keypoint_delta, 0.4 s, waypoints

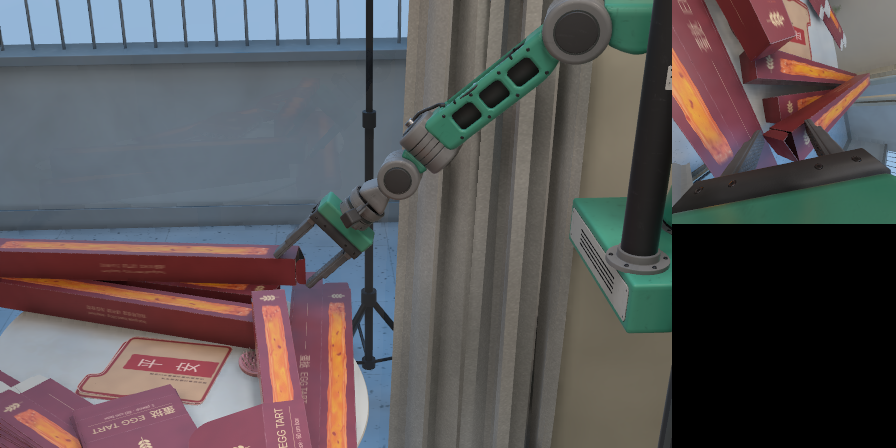R -81 731 1422, -70 71 10, -70 -71 9, 70. Camera 824, -1 42 91, 100 1 0

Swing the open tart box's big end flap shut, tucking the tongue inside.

R498503501487487501513512498
